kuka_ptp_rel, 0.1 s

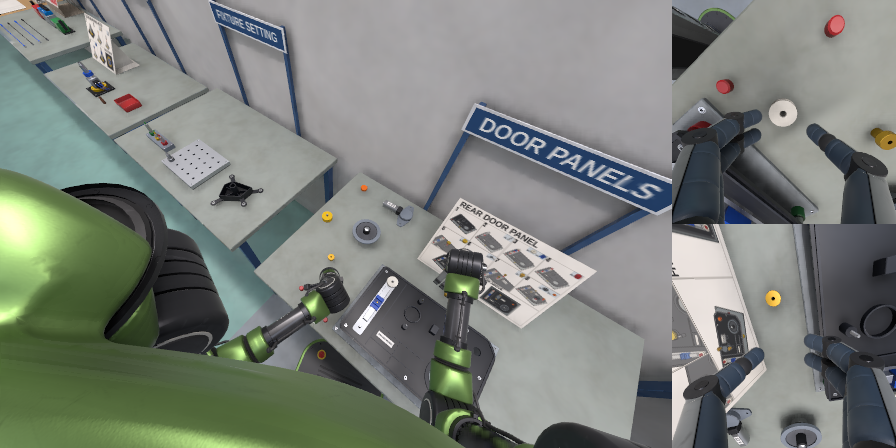R joints -5 -3 108 -20 -70 -149, 500 -219 133, 0 0 -100, -91 42 0, 43, tips 0 -31 145, 12 30 147, -12 30 146. L joints -34 -25 114 -37 -73 -110, 322 136 57, 0 0 -100, 87 50 0, 49, tips 0 34 146, 12 -32 147, -12 -32 146. Torso joints 789. Base. Camera 96 26 930, 49 19 -85, 37 -93 0

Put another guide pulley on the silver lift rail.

R: GRIP(43.9)
L: PTP_REL {A1 0.05, A2 -0.04, A3 -1.03, A4 -0.20, A5 0.89, A6 0.64}
L: GRIP(48.7)
